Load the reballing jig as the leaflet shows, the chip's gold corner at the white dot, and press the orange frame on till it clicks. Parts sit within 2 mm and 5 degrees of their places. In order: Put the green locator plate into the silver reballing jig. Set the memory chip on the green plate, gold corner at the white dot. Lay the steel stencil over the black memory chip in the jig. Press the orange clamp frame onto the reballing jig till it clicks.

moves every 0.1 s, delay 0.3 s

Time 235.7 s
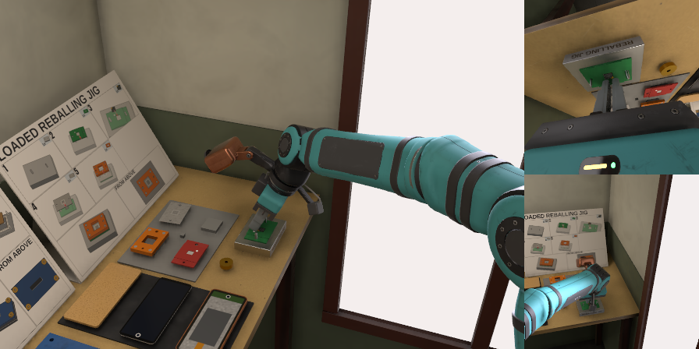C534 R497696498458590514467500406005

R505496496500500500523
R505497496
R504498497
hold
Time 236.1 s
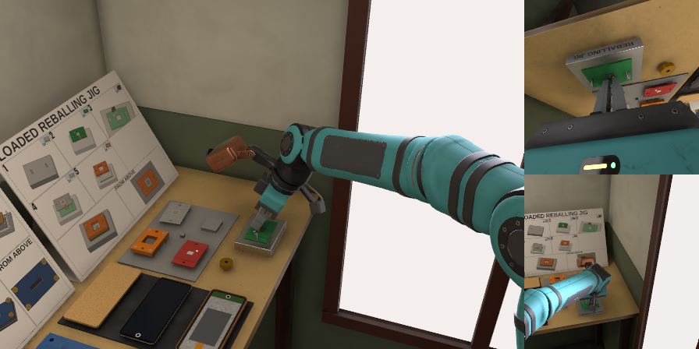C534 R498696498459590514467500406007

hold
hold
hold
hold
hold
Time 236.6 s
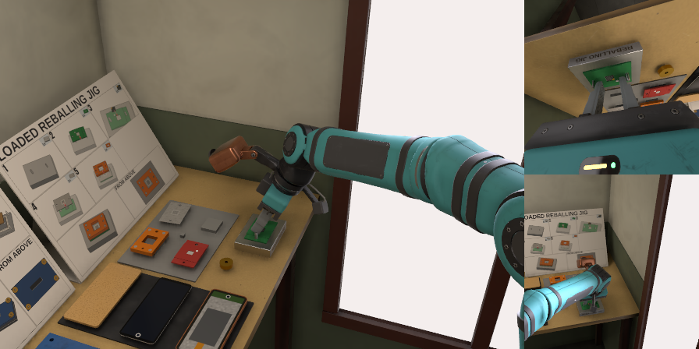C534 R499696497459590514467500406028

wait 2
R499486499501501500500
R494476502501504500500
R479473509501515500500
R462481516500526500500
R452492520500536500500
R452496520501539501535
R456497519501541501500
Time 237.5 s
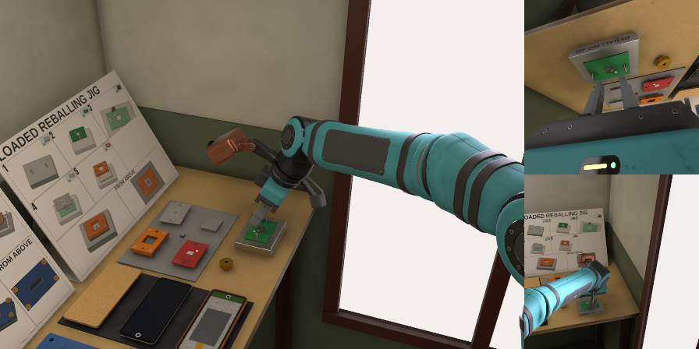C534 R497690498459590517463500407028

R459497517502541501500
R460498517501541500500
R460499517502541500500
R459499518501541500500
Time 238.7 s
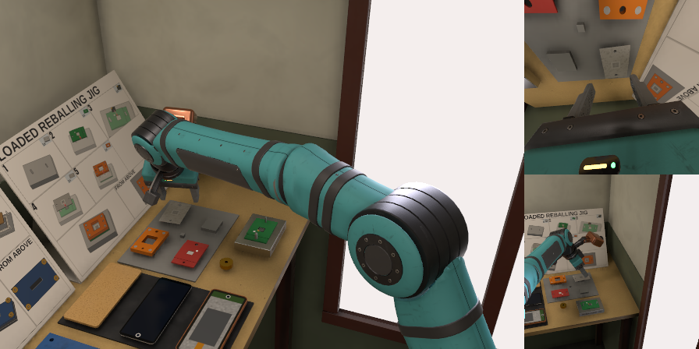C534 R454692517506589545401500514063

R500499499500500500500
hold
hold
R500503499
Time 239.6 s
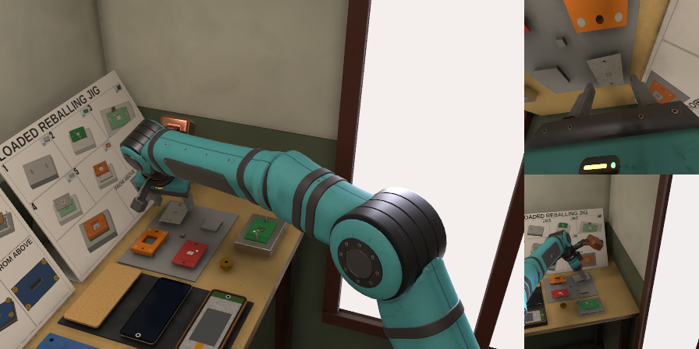C534 R452698518510589544402500521063

hold
hold
R500498499500500500484
hold
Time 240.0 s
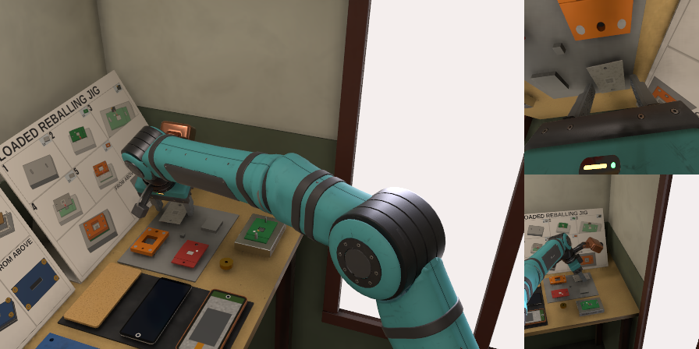C534 R452700518509589544402500521063

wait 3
R501498499500500500497
hold
hold
R502487498500499500500
R507476496500497500500
R520469490499487500500
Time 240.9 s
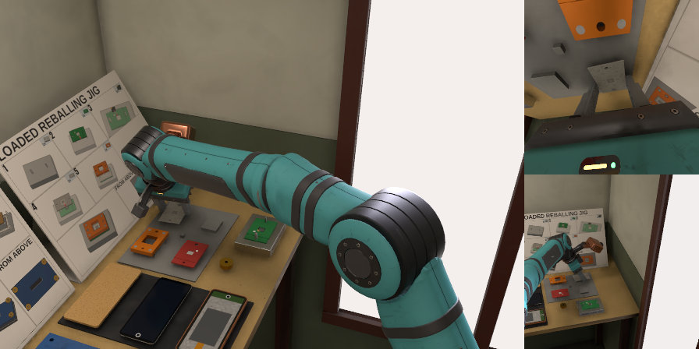C534 R452700518510589544402500521049

R533471483497477501500
R538480481496468500500
R536488481495463500500
R529495485495461499500
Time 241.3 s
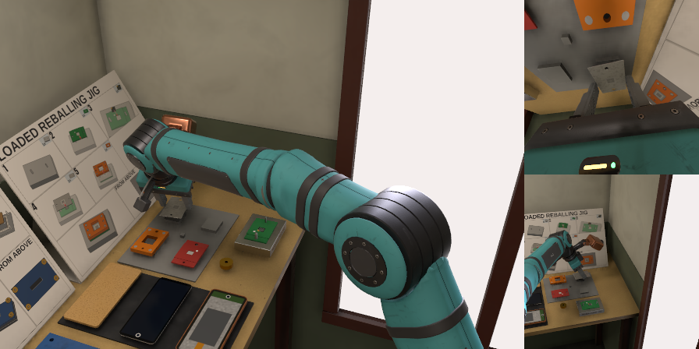C534 R455694517507590544401500514049

R526498487496461499500
R523497488496461499500
R521498489497461499500
R520498490497460499500
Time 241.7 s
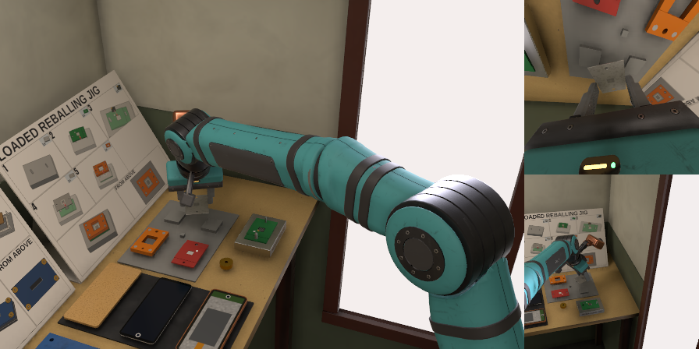C534 R467690511490592538404501472049

R519499490498460499500
R518498491499460499500
R517497491499460499500
R516497491499460500500
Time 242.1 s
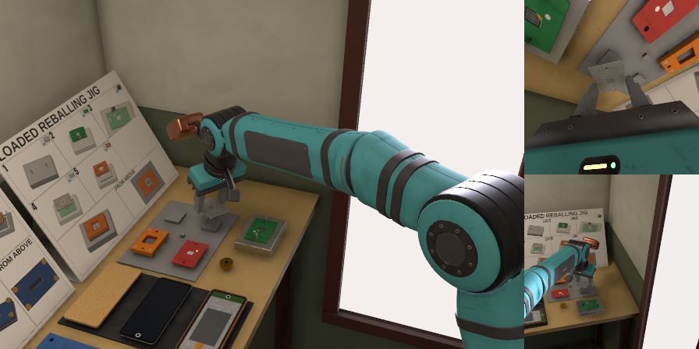C534 R473690508478593528422501437049

R516499491499460500500
R516499491500460500500
R516498491500460501500
R516498491500461501500
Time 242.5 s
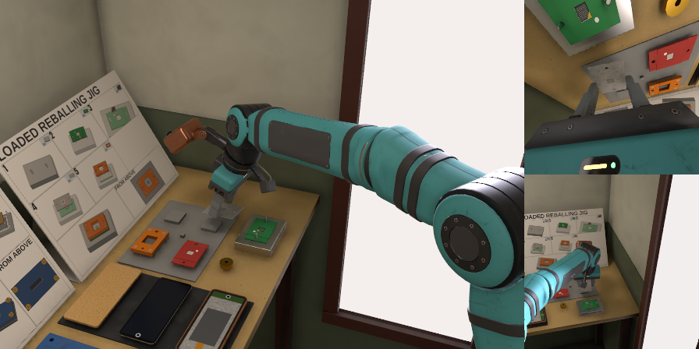C534 R480690505468594513464500407049

R516498491499461502500
R516499492499461502500
R517499492499460502500
R517499491498460502500
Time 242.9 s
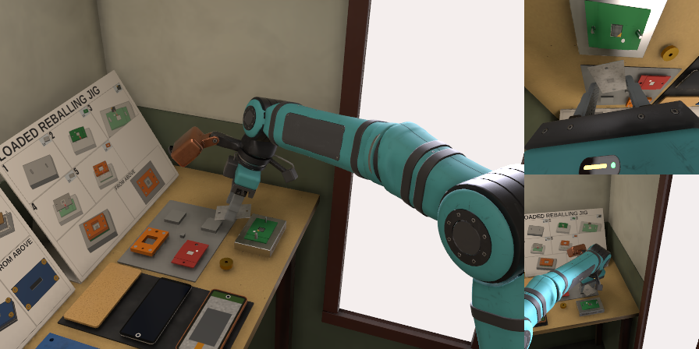C534 R485690503465594497510501400049

R517499491498460502500
R518499491497461503500
R518500491497461503500
R519501490496463502500
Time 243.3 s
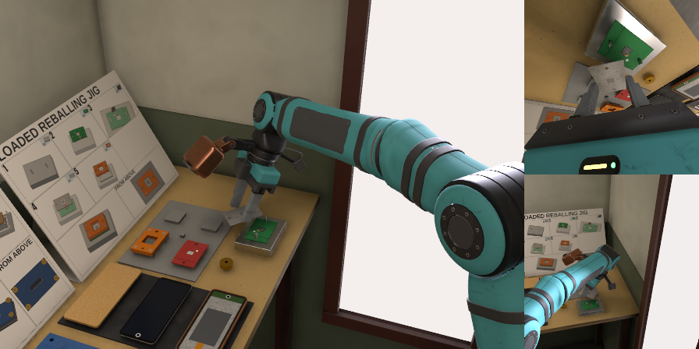C534 R491690500468593481553501415049

R519502490496465502500
R516504491496472501500
R512505494497480501500
R507504496498489500500
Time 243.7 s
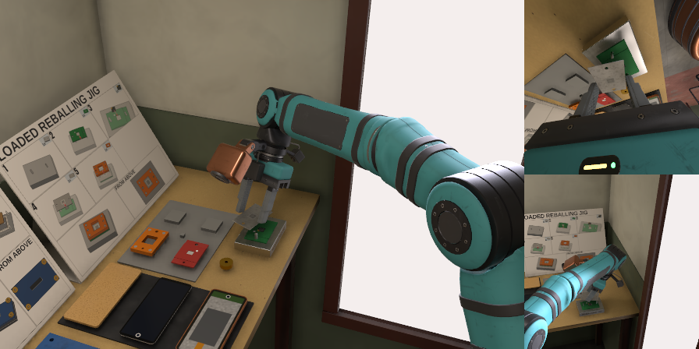C534 R497691497477591465584501446049

hold
hold
R500499499500500499500
hold
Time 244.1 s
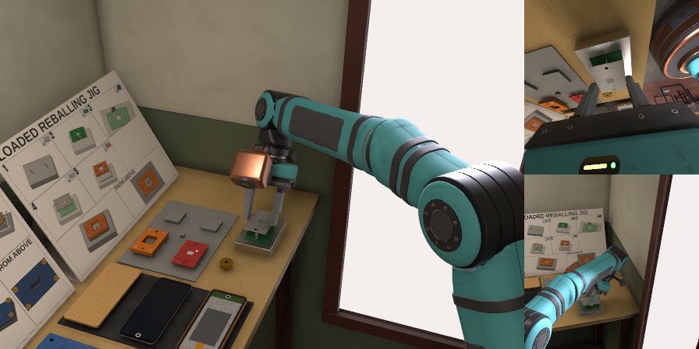C534 R500692496484589458594501467049

hold
hold
hold
hold
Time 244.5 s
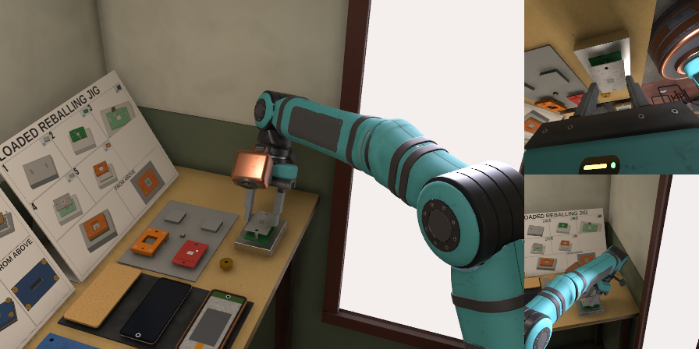C534 R500693496485589457595500467049

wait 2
R500499498
R500500497
R500501497
R500503497
R500504498
R500504499
R500504499
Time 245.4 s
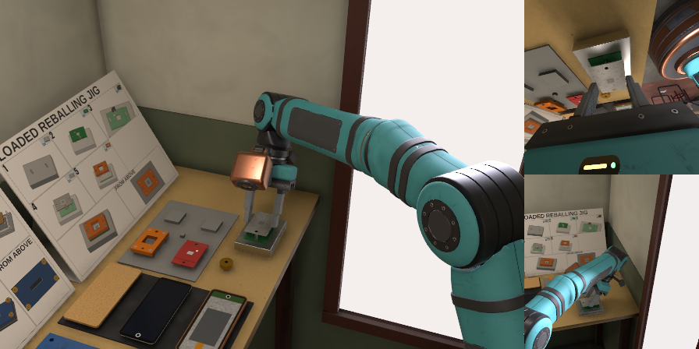C534 R500693495485589457594500467049

R501504499
R501504499
R501504499
R501503499
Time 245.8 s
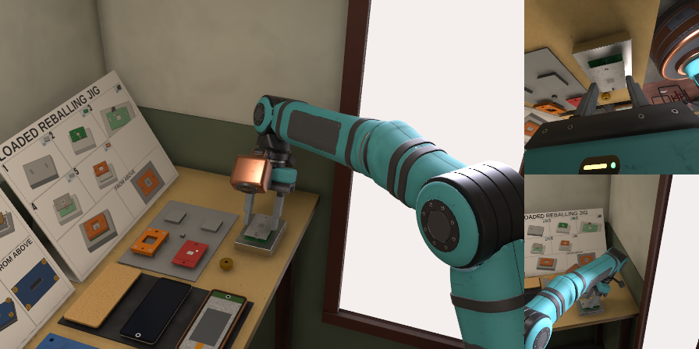C534 R500695495485589457594500467049

hold
hold
R500498499
hold
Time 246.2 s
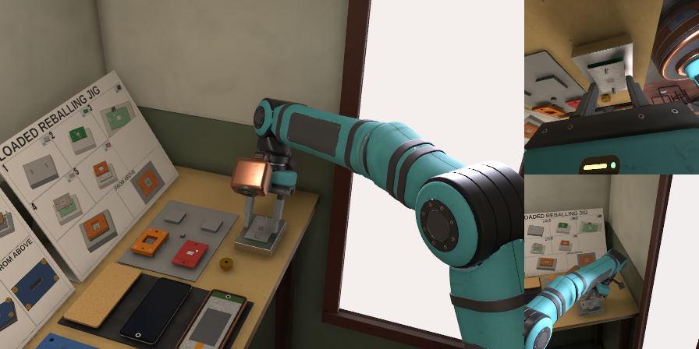C534 R500696495485589457595500467049

hold
hold
R500499499500500500512
hold
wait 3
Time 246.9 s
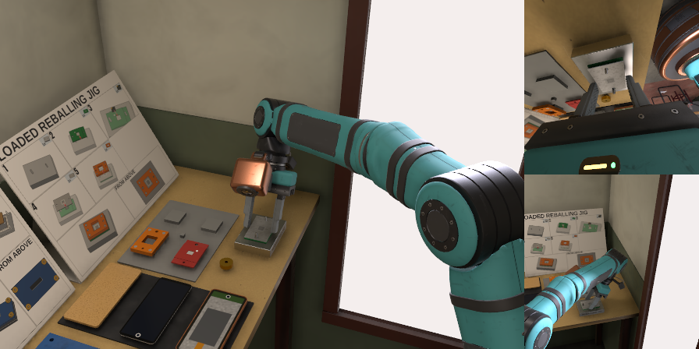C534 R500696495485589457594500467061

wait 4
R500496499
R499489498
R494481497
R476481495
R455487493
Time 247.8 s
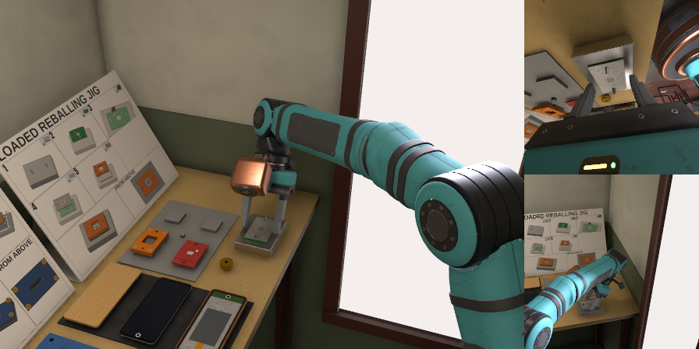C534 R500696496485589457595500467061

R438494491
R432498490500500500503
R432498490
R432498490
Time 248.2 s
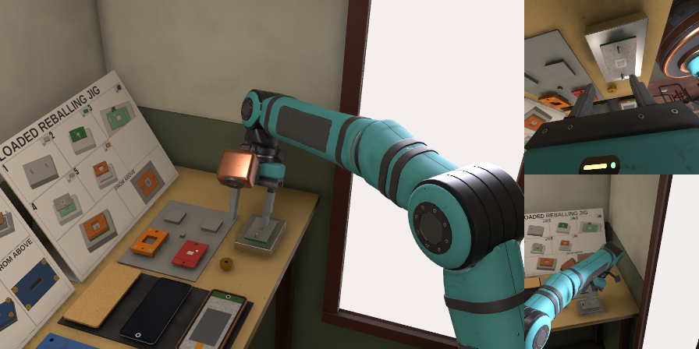C534 R488691494486589457595500467061

R432498490
R432499490
R435502491
R441505492
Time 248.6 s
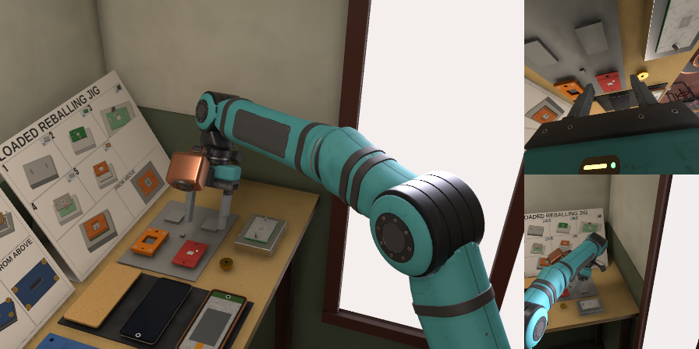C534 R465691491486589457595499467064

R457510494
R473512495
R488509497
hold
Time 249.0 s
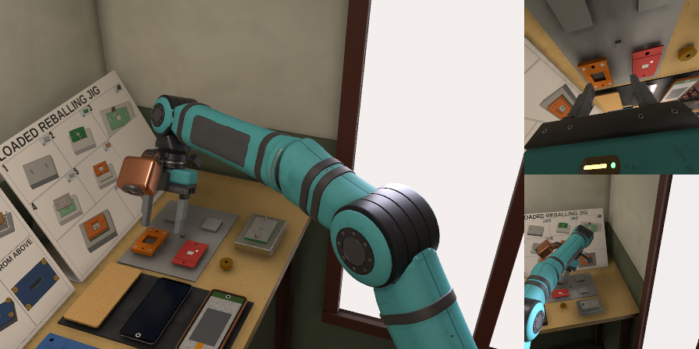C534 R445693488486589457595499467064

hold
hold
R501504499
R501508499
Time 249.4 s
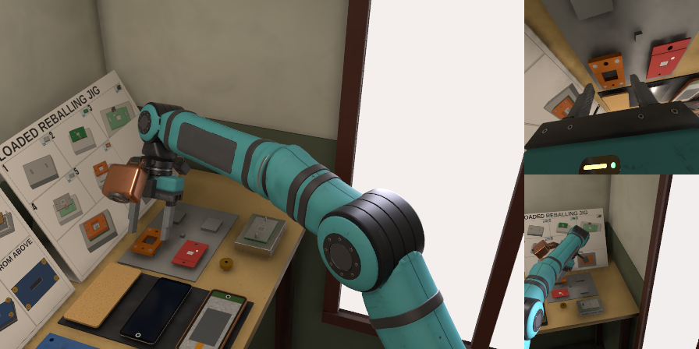C534 R442696488485589457595500467064

R501511499
R500510499
hold
hold
hold
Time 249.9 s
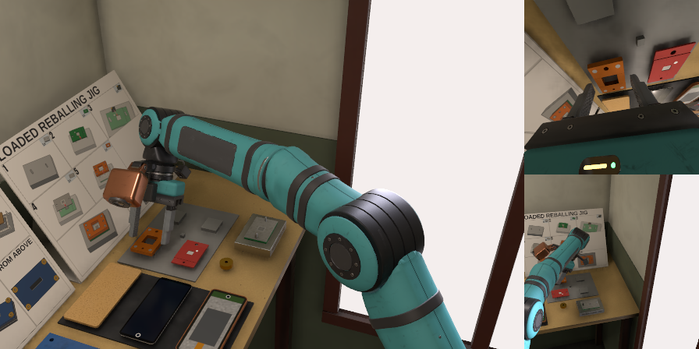C534 R442699488485589457595500467064

R501499498500500500474
hold
hold
R500498499
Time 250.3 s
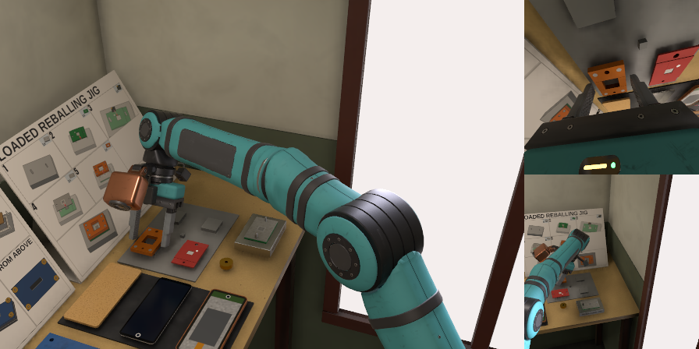C534 R442700488485589457594500467060

hold
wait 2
R502489499501505500500
R505480499501511500500
R513474501501522500500
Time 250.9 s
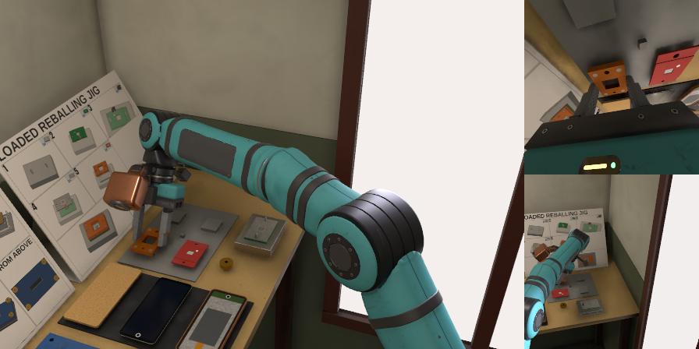C534 R442700488485589457594500467049

R521475502500531501500
R527481504500537501500
R529486504500539501500
R528491503501540500500
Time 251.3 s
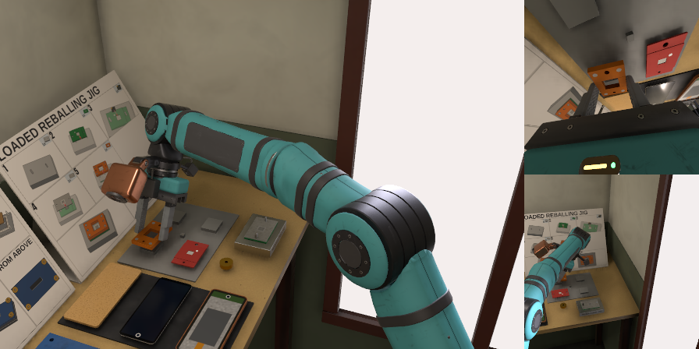C534 R444695488479589460588500453049

R527494503501540500500
R526496503501540500500
R526497503501539500500
R524498503500539500500
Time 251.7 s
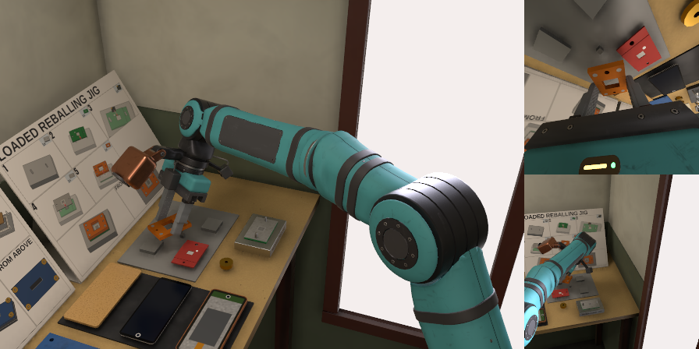C534 R454690490462589475554500416049

R524498503501539500500
R524498503501540500500
R524498502501540500500
R523498502501540500500
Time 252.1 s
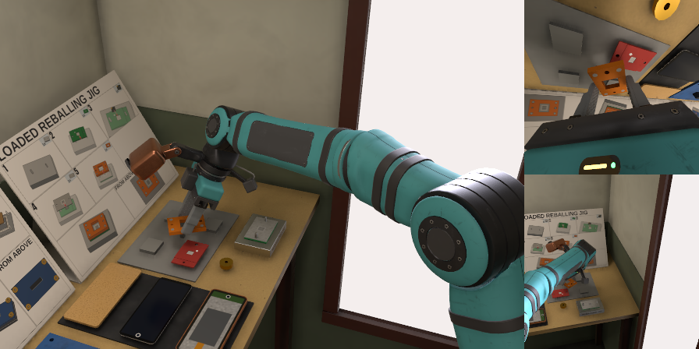C534 R463690491455589494511499401049

R523498503501539500500
R523498503501539500500
R523498503501540500500
R523498502500540500500
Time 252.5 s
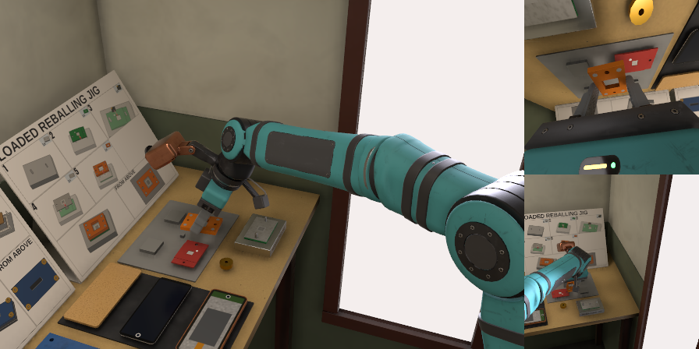C534 R469690492456589513471500404049

R523498502500540499500
R523498502500539499500
R524498503501540499500
R525498504501540499500
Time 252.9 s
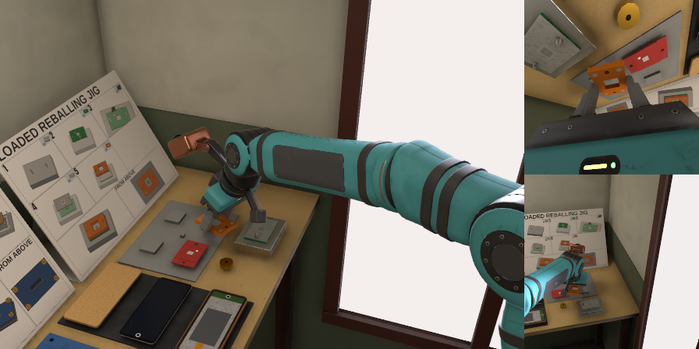C534 R478690494468589533427499432049

R526498504501540499500
R528499504500540499500
R530499504500539499500
R532500504500538499500
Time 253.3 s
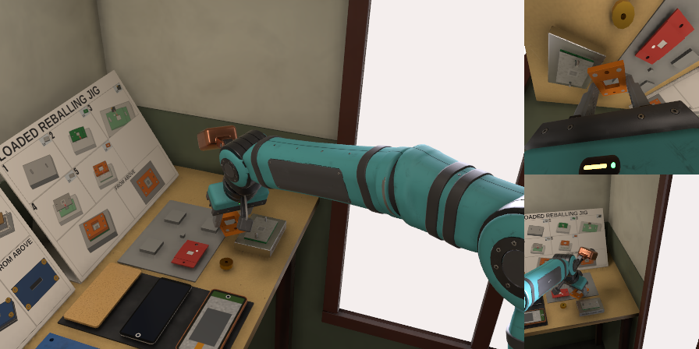C534 R486690495486589544404499472049

R532501504500535499500
R527503503500528499500
R520505502500520499500
R512504501500512499500
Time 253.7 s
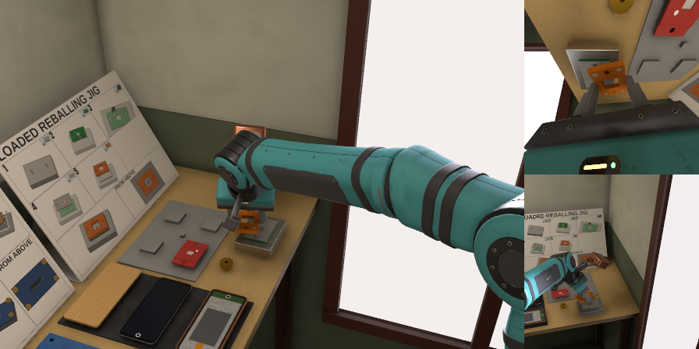C534 R495691497503589545401498510049

hold
R502499499500502499500
R500498499
hold
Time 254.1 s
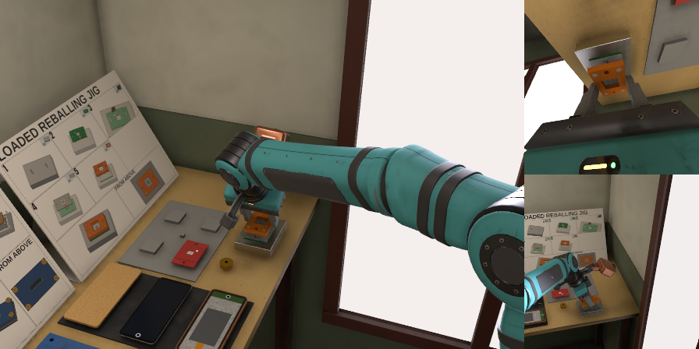C534 R501693498514589543406499534049

hold
hold
hold
hold
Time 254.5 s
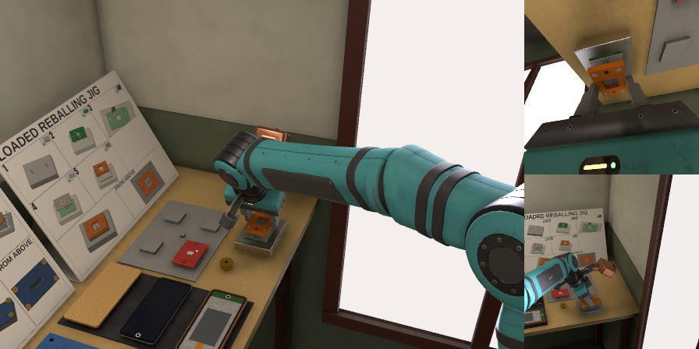C534 R501693498515589543406500534049

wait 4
R500499499
R500500499
R500502499
R500503499
R500504499
R500505499
R501506499
R501505499
